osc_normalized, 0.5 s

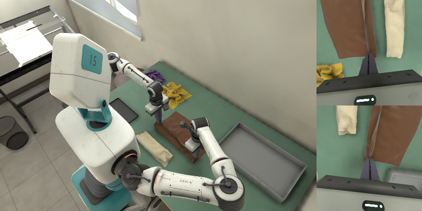R 372 -258 64, 0 0 -100, 100 1 0, 3. L 382 31 68, 0 0 -100, -100 -1 0, 2. Base. Camera -42 -532 1025, 40 52 -76, 74 -67 -7

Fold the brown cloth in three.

[0.113, -0.003, -0.130, 0.000, 0.000, 0.000, 0.94, 0.122, 0.001, -0.142, 0.000, 0.000, 0.000, 0.95, 0.000, 0.000, 0.000]
